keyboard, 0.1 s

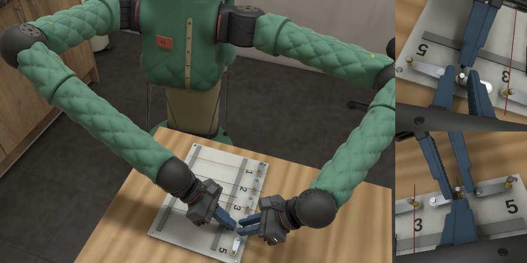R 94 844 492, 72 64 -26, -34 0 -94, 0. L 126 842 480, -69 71 17, 24 0 97, 18. Base. Camera 1679, 1 71 70, 100 -1 0

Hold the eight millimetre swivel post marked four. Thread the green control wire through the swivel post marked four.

R> z13
